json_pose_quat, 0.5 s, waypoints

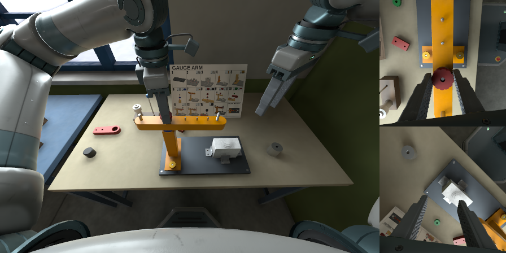R 430 -241 304, 0 0 -100, -57 82 0, 57. L 425 76 275, 1 0 -100, -99 -17 -1, 39. Base. Head 0 50. Camera 133 -1 565, 64 0 -77, 0 -100 0
{"right": {"position": [0.430, -0.241, 0.304], "rotation": [0.001, 0.301, -0.953, 0.002], "gripper": 0.057}, "left": {"position": [0.425, 0.076, 0.275], "rotation": [0.000, -0.764, 0.645, -0.004], "gripper": 0.039}, "base": [0.000, 0.000, 0.000], "head": [0.001, 0.871]}

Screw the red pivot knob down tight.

{"right": {"position": [0.429, -0.240, 0.304], "rotation": [0.001, 0.302, -0.953, 0.002]}, "left": {"position": [0.425, 0.077, 0.274], "rotation": [0.001, -0.856, 0.517, -0.002], "gripper": 0.054}, "head": [0.000, 0.871]}
